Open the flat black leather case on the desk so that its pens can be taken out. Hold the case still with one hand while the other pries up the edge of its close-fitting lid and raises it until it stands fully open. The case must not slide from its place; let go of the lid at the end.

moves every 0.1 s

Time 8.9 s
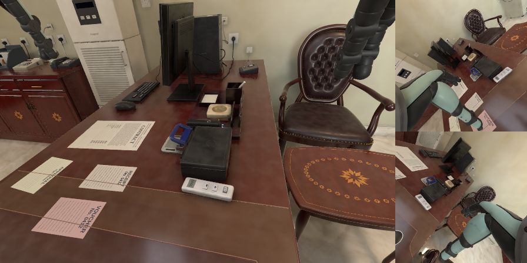C533 R527514277500600500522500598081t513490603i518589604m503590605e591489232 L449509303500600500478500403080t513510603i518411604m503410605e387510261

R501499499 L501498498
Lt506497501i500497499m500499500
Lt531478501i501492497m500492499
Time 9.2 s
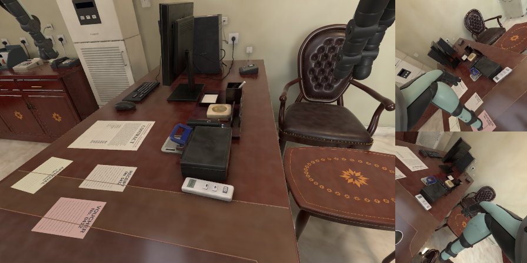C533 R527514277500600500522500598081t513490603i518589604m503590605e591490232 L449509303500600500478500403080t514510603i518411604m503410605e387510261

R500498498 Lt549452489i503479488m500478494
Lt544430472i504473481m500472489
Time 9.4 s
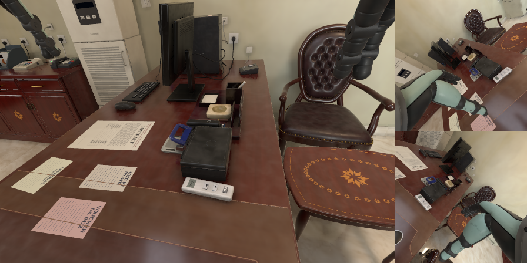C533 R527514277500600500522500598081t513490603i518589604m503590605e591489232 L449509303500600500478500403078t540494605i519404601m503402604e387509261

Lt512423460i504476481m500474486
Lt491443467i502485486m500481486
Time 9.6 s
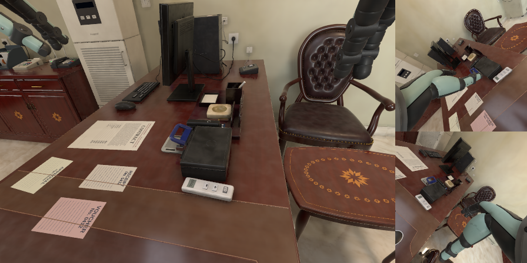C533 R527513277500600500522500598081t513490603i518589604m503590605e591489232 L449509303500600500478500403050t566447583i521385588m503383596e387509261

Lt483467480i501497497m500492493
Lt490488492i501500500m500499499
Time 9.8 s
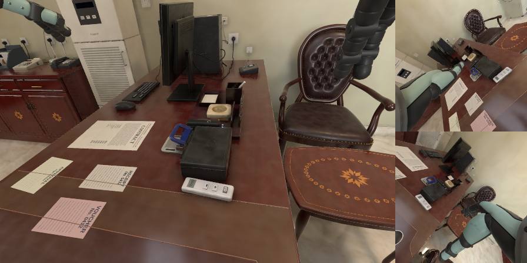C533 R527513277500600500522500598081t513490603i518589604m503590605e591489232 L449509303500600500478500403028t555418565i522380583m503375589e387509261

Lt494501504i501508508m500526515
Lt492509511i502516513m501571509
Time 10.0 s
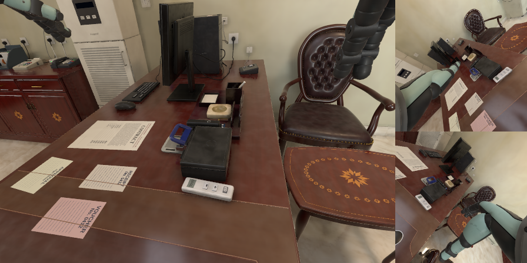C533 R527514277500600500522500598081t513490603i518589604m503590605e591489232 L449509303500600500478500403021t550415564i523382585m503380593e387509261

Lt485515515i501522516m501588475
Lt480516512i502516510m501566452
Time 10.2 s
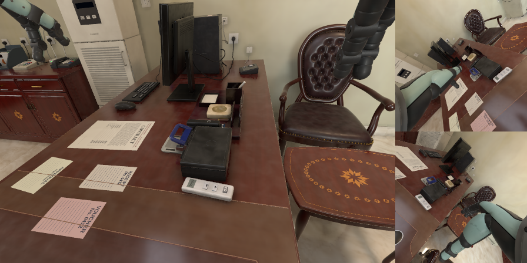C533 R527514277500600500522500598081t513490603i518589604m503590605e591489232 L449509303500600500478500403000t544423574i524395596m504440600e387510261

Lt484512507i501510505m500527454
Lt491506502i500507503m500503478
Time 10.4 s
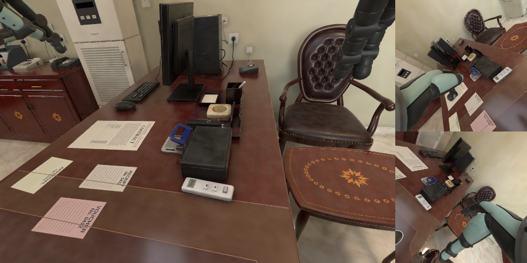C533 R527514277500600500522500598081t513490603i518589604m503590605e591489232 L449509303500600500478500403000t534430579i524402600m504466567e387510261

Lt497502500m500499493
L500499499t499501500
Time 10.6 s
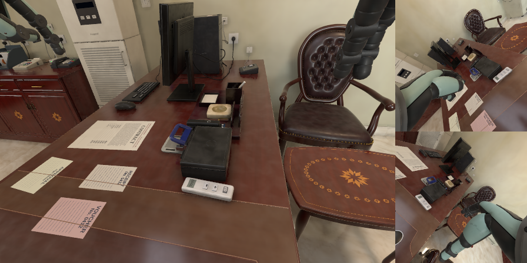C533 R527514277500600500522500598081t513490603i518589604m503590605e591489232 L449509303500600500478500403000t528433580i524407602m504466555e387510261

R501504503501501502500 L500504503499499498500t500501500
R500512510502504504500e506513516 L501511508497496495500t500501500
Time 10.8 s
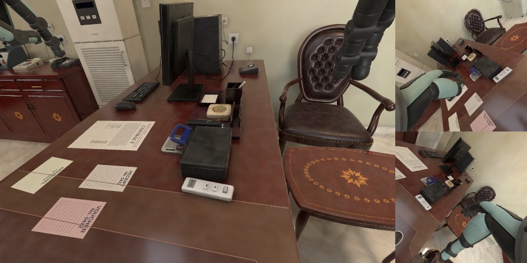C533 R527515278499600500523500597081t513490603i518589604m503590605e592490233 L449511304501600499478500402000t528434580i524408602m504466554e387510261

R500520517504506507500e507518521 L501520515496493491500e494514505
R500527524505508509500e509520520 L501527520494492488500
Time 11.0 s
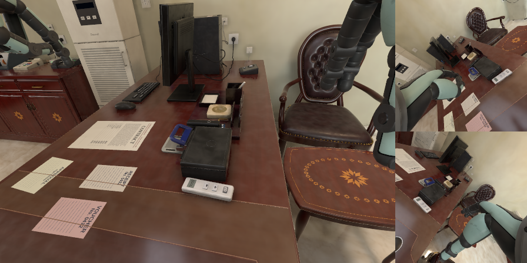C533 R527519282494600503527499596081t513490603i518589604m503590605e593494237 L450515307508600496483498401000t528434580i524408602m504466554e386513262

R500530526505509510500 L501530522493491486500
R499530525506508510500 L501530522494491486500
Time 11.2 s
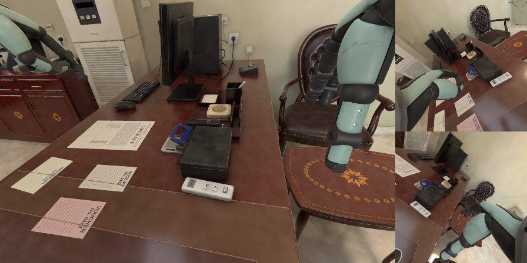C534 R526526288487599507534498594081t513490603i518589604m503590605e595498241 L450522312519598491489493401000t528434580i524408602m504466554e384517262

R499529524506508510500 L501530521494491486500
R499530524506509510500 L502531520494491486500
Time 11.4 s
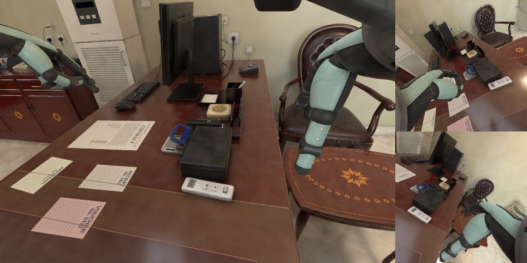C534 R526533294480597512540496592081t513490603i518589604m503590605e596502244 L451529317529595488495489401000t528434580i524408602m504466554e382520261

R499531525506509511500 L502532521494490486500
R499531525506509511500 L503532522493490486500
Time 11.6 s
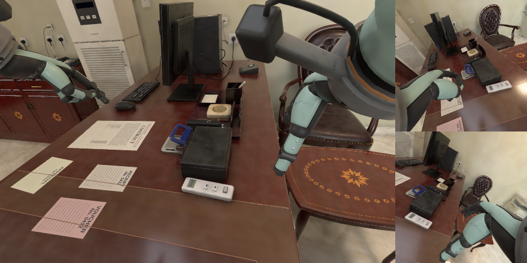C533 R525540300474595518547496588081t513490603i518589604m503590605e597506248 L451536322540591486501484401000t528434580i524408602m504466554e380522261

R499531525506509510500 L504532522493491486500
R499531525506509510500 L504531521494491486500
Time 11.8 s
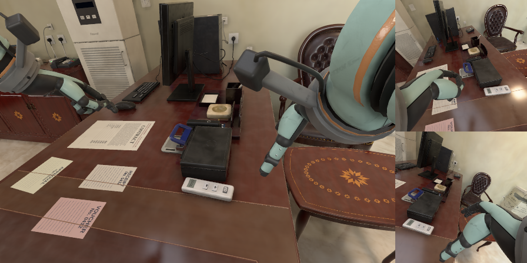C534 R525545304469593522551496586081t513490603i518589604m503590605e597510251 L452542325548586484505480402000t528434580i524408602m504466554e380524261

R498531525506509510500 L504531520494490487500
R498532525506509510500 L505532520493490486500
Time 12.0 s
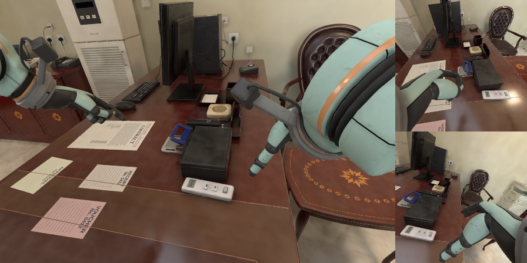C534 R524554312463588530559497581081t513490603i518589604m503590605e597515255 L453550331560579484510472404000t528434580i524408602m504466554e380526262

R498532524506509511500 L506533520493491486500
R498532524506509511500 L507533520494490486500
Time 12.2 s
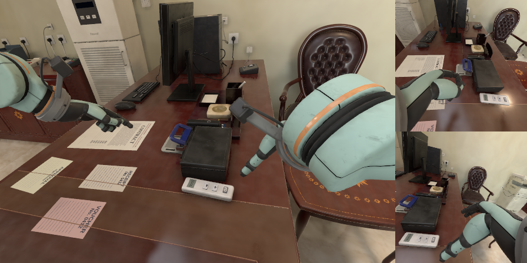C534 R523561318458584536564499577081t513490603i518589604m503590605e596521259 L455558336569571484513466407000t528434580i524408602m504466554e380527264

R496528522506508509500e496539519 L508529517495491488500
R496525519505506508500e498571522 L508525514495492489500
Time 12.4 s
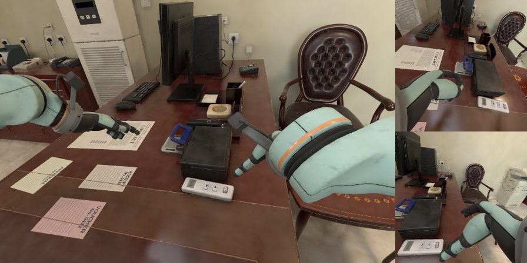C534 R522568323455579542569501573081t513490603i518589604m503590605e595529263 L457565340576563486516460410000t528434580i524408602m504466554e381529266

R497522517505506508500e497588518 L507523513495493490500
R499526519505508508500e490585511 L509525514495492489500
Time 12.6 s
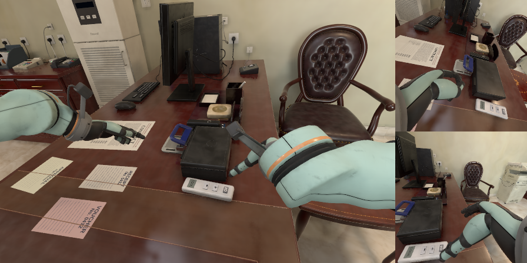C534 R521573327452575546572503570081t513490603i518589604m503590605e595547267 L458570344582556487517455412000t528434580i524408602m504466554e382530268

R497530522506509509500e483574505 L511528515494491488500e510508518
R495533523506510510500e480564500 L514531515494491487500e512510521
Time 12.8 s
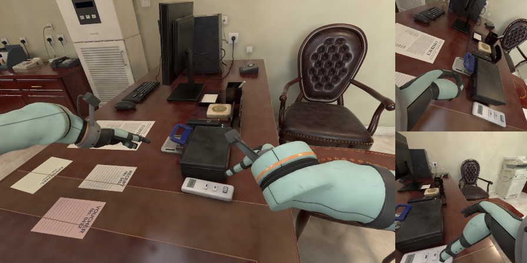C534 R520580332451570552576506565081t513490603i518589604m503590605e591563268 L461576347587548490519449416000t528434580i524408602m504466554e383532271

R493533522507509510500e478555496 L516530515494490486500
R493530519506508509500e478546494 L517528512494491487500
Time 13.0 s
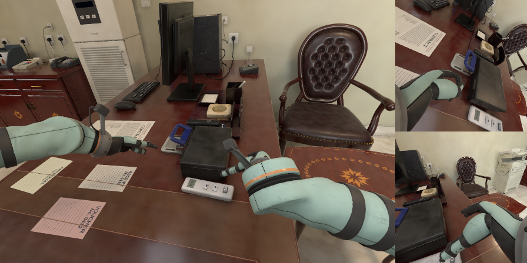C534 R519585336450566556579508561081t513490603i518589604m503590605e586575267 L463581350591541493519445419000t528434580i524408602m504466554e386535275

R493526516505507508500e479537494 L517523509495492490500
R494520512505506507500e482528495 L515517505496494492500
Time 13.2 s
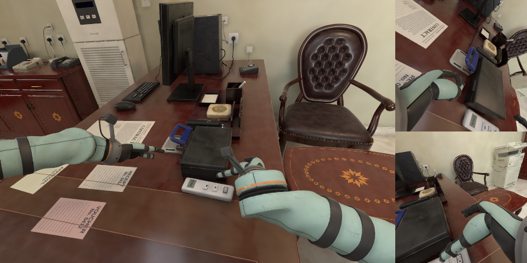C534 R516593342449559562582512556081t513490603i518589604m503590605e582583266 L468589354595530498518438423000t528434580i524408602m504466554e388538279

R495515507504505505500e485520496 L513511502497496494500
R497507503e490511497 L508505501498497496500
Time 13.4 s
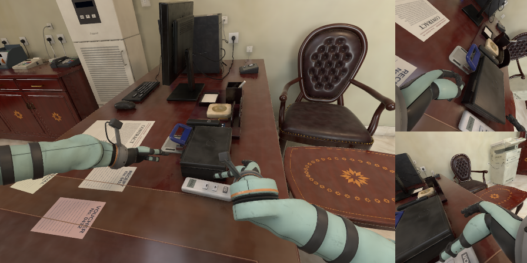C534 R515597344449555566584514553081t513490603i518589604m503590605e579588265 L471591354597526501518435426000t528434580i524408602m504466554e390540281

R499501500
R500499499
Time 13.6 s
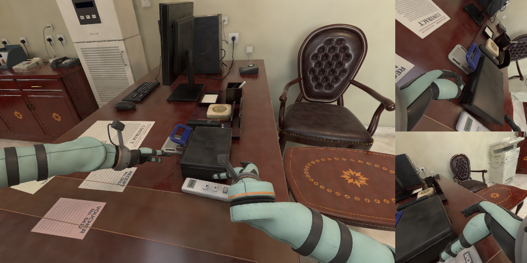C534 R515598344449554566584514553081t513490603i518589604m503590605e578589264 L471592355597524502517435426000t528434580i524408602m504466554e390541281

hold
hold
hold
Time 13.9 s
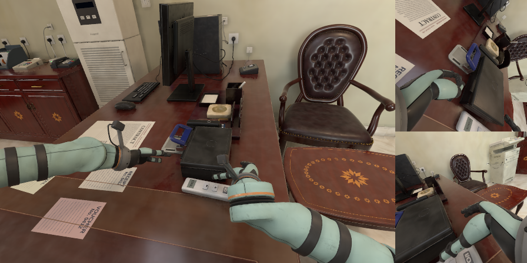C534 R515598345449554567584514553081t513490603i518589604m503590605e578589264 L471592355597524502518435426000t528434580i524408602m504466554e390541281

hold
R501497498 L502496497
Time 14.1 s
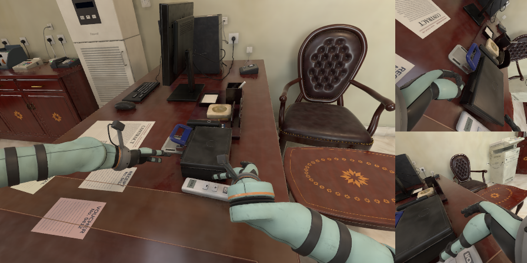C534 R515598345449554567584514553081t513490603i518589604m503590605e578589264 L471592355597524502518435426000t528434580i524408602m504466554e390541281

R501496498
R501497498
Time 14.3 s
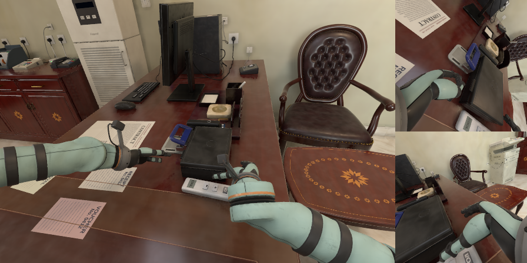C534 R515597344449554567584514553081t513490603i518589604m503590605e578589265 L472592355597524502518435426000t528434580i524408602m504466554e390540281

hold
hold
R498503503502500502500e495507498 L506500498
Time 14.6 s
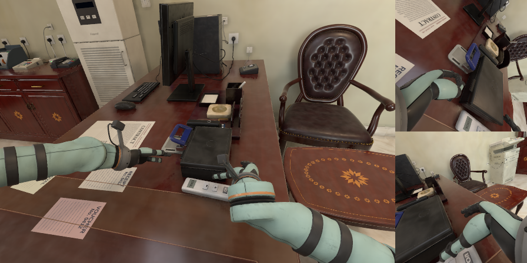C534 R515597344449554567584514553081t513490603i518589604m503590605e578589264 L472592355597524502518435426000t528434580i524408602m504466554e390540281

R494508507504501503500e489514496 L511502498
R493509508505501503500e486516495 L513503498501500500500
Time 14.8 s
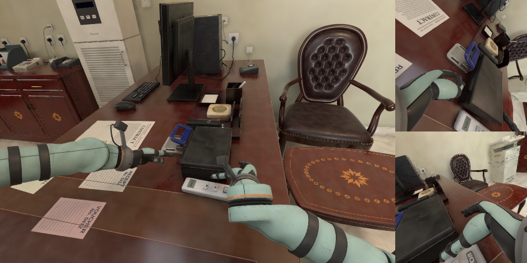C534 R513599346448551568584515553081t513490603i518589604m503590605e576592264 L474592355597524502518435426000t528434580i524408602m504466554e391540283

R493508508505501503500e486514495 L513503498
R493506508505501503500e488510497 L512502497
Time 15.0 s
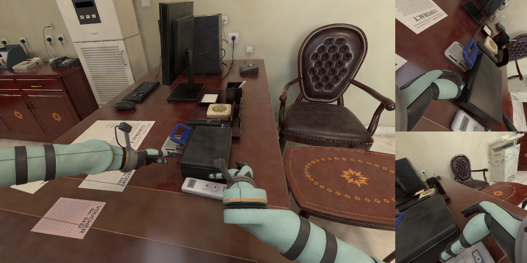C534 R512601348448549570584514553081t513490603i518589604m503590605e572595262 L476593354597524502517435426000t528434580i524408602m504466554e393539284

R493505507505500503500e489507498 L511501497
R494502505504500502500e490505498 L509499498
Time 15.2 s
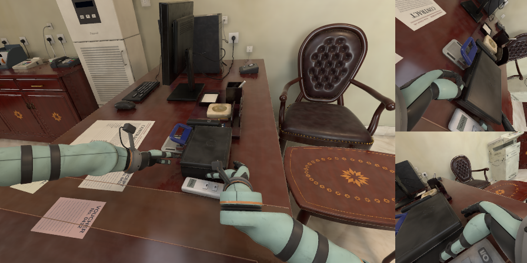C534 R510602350446544572583514553081t513490603i518589604m503590605e570597262 L479594354597524502517435426000t528434580i524408602m504466554e395539285

R496501503e492503499 L507499497
R498500501501500501500 L504499497
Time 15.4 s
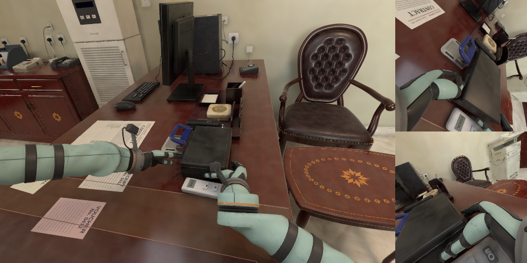C534 R509603351446543573583514553081t513490603i518589604m503590605e568598261 L480595354597524502517435426000t528434580i524408602m504466554e396538286

hold
hold
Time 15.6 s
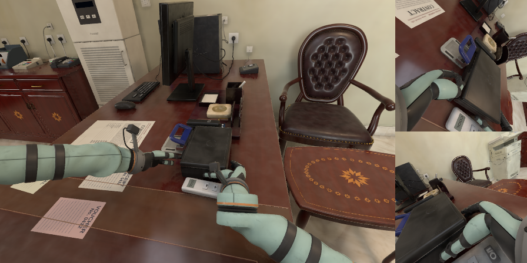C534 R508603352446542573583514553081t513490603i518589604m503590605e568598261 L480595354597524502517435426000t528434580i524408602m504466554e396538286

hold
Rt500505501i500495501m500494500
Rt500511501i500489501m500489500
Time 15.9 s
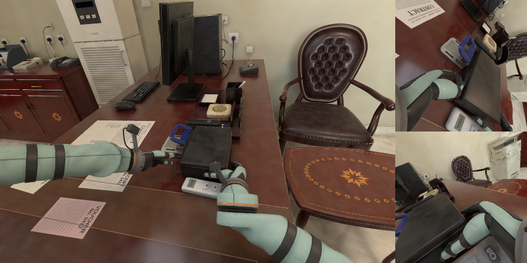C534 R509603352446542573583514553081t513492604i518586605m503587605e568598261 L480595354597524502517435426000t528434580i524408602m504466554e396538286

Ri500494501m500489500
Rt500504500i500495500m500495500
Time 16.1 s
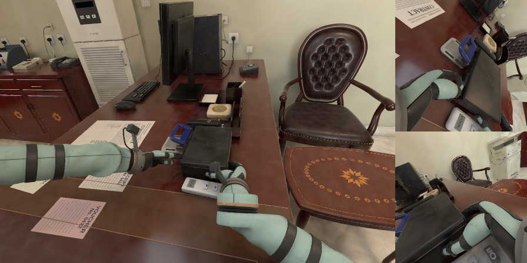C534 R508603352446542573583514553071t512497604i518581605m503579605e568598261 L480595354597524502517435426000t528434580i524408602m504466554e396538286

Ri500499500m500501500
Rt500504501i500497500m500501500
Ri500499500
Rt500506501i500497500m500498500
hold
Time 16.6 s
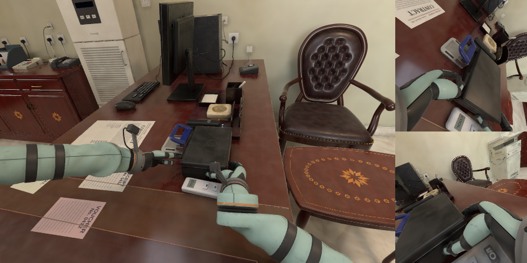C534 R509603352446542573583514553069t512498604i518580605m503580605e568598261 L480595354597524502517435426000t528434580i524408602m504466554e396538286

hold
L505498498500500501500
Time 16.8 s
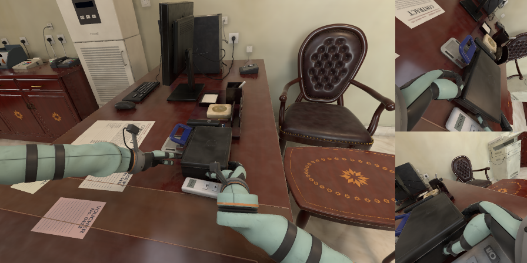C534 R509603352446542573583515553069t512498604i518580605m503579605e568598261 L480595354597524502518435426000t528434580i524408602m504466554e396538286

L508497497
L508496497
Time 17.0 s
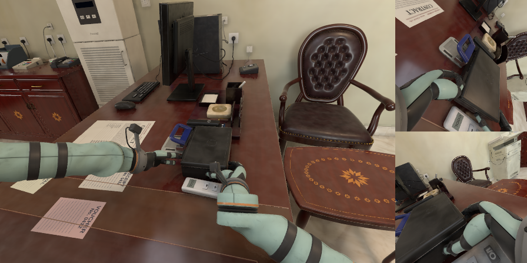C534 R509603352446542573583515553068t512498604i518580605m503579605e568598261 L482594354597525502518435426000t528434580i524408602m504466554e397536287

L506495498
Ri500497501 L503493498
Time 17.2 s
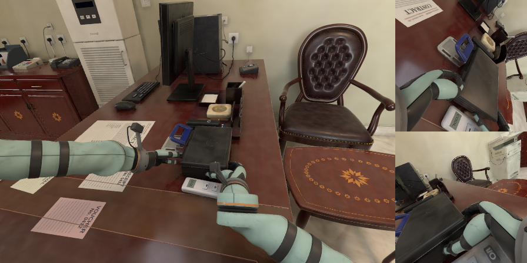C534 R509603352446542573583515553068t512498604i518580605m503579605e568598261 L483593354597525502518435426000t528434580i524408602m504466554e398535287

L501492498
L502491498
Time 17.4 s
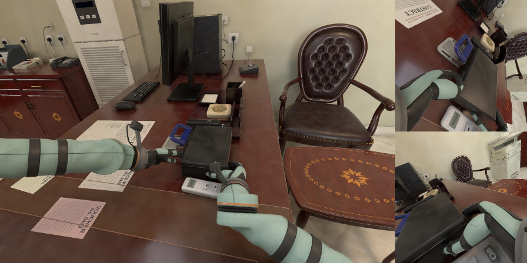C534 R509603352446542573583514553068t512498605i518580605m503579605e568598261 L483592353597525502518435426000t528434580i524407602m504466554e398534287

L503490498
L504490497
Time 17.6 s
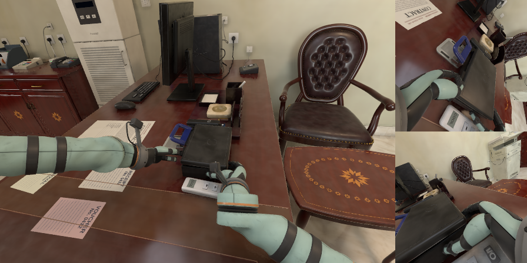C534 R509603352446542573583514553068t512499605i518580606m503579605e568598261 L483591353597525502518435426000t528434580i524407602m504466554e398533287

L506489497
L507488497
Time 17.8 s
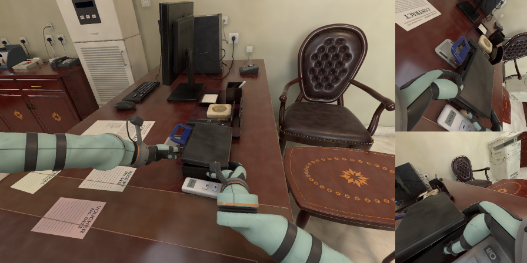C534 R509603352446542573583514553068t512499605i518580606m503579605e568598261 L484588353597525502518435426000t528434580i524406602m504466554e399531287

L507487497i501502500
L504491497
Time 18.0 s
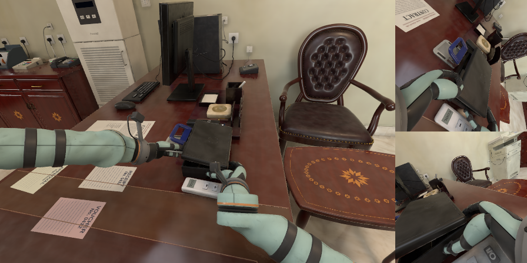C534 R509603352446542573583514553068t512499605i518580606m503579605e568598261 L485586353597525502518435426000t528434580i524407601m504466554e400529286

Li501503501
hold
Li500503501
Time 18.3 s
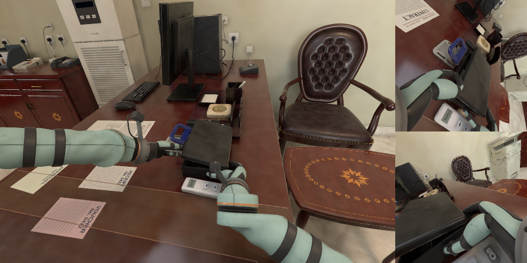C534 R509603352446542573583514553068t512499605i518580606m503579605e568598261 L485586353597525502518435426000t528434580i525407602m504466554e400529286

L502496498
L505489497502501500500
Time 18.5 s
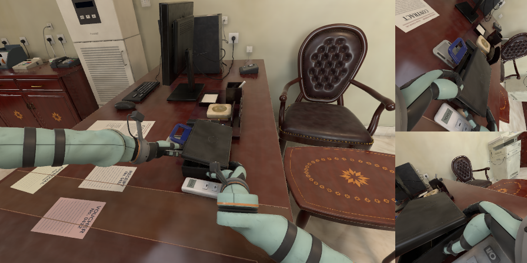C534 R509603352446542573583514553068t512499605i518580606m503579605e568598261 L485586353597525502518435426000t528434580i525408602m504466554e400529286

L507481495504503500500
L510474494505505500500i500502501
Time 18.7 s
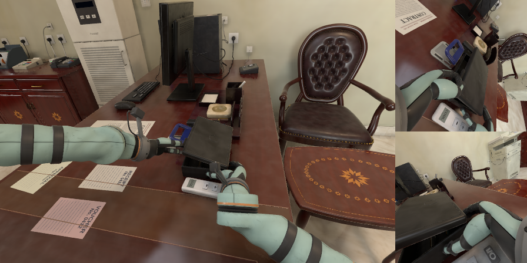C534 R509603352446542573583514553068t512499605i518580606m503579605e568598261 L486582352597525501517437424000t528434580i524409602m504466554e400528286

L514471494506506499500
L518471493507506499500
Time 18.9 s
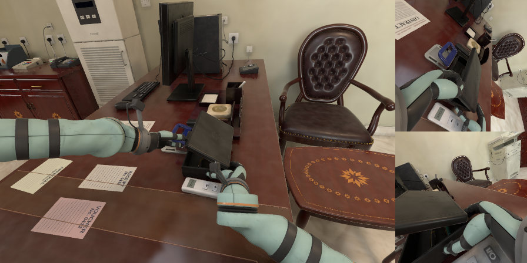C534 R509603352446542573583514553068t512499605i518580606m503579605e568598261 L489576351597524497513441421000t528434580i524409602m504466554e399527285

L522473492507506500500i499501501
L526476491507507500500
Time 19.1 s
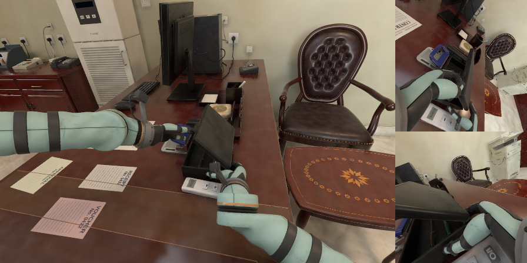C534 R509603352446542573583514553068t512499605i518580606m503579605e568598261 L492572350597524495510444418000t528434580i524409602m504466554e401525285

L528480490507507499500
L530484490507506499500i500501500
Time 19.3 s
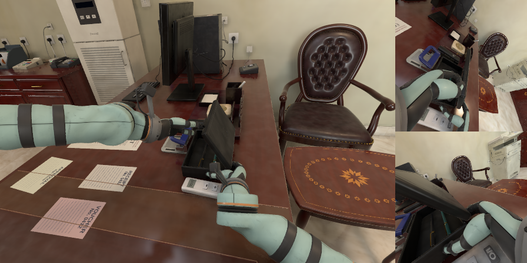C534 R509603352446542573583514553068t512499605i518580606m503579605e568598261 L500566348596524490504449414000t528434580i524408603m504466554e403524287

L530489490507506499500i501500500
L528493491506505499500
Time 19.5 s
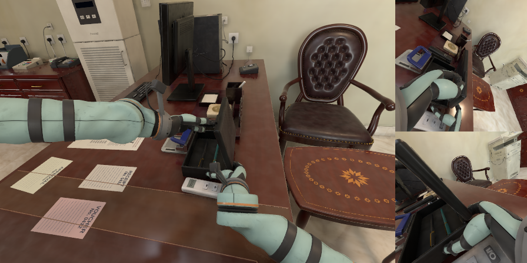C534 R509603352446542573583514553068t512499605i518580606m503579605e568598261 L506564346596524487500454411000t528434580i524409602m504466554e407522288

L524497492505504499500
L520498493504504499500
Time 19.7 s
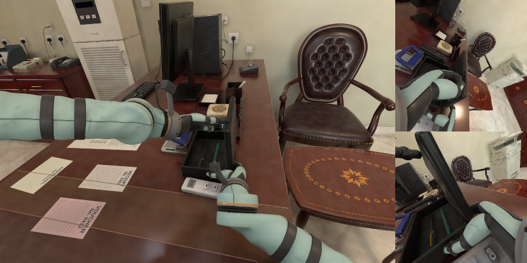C534 R508603352446542573583514553068t512499605i518580606m503579605e568598261 L511563345596524485497457410000t528434580i524408602m504466554e411520289

Rt502504500 L516499494503503499500i500499499
L511500496502502500500i500500499
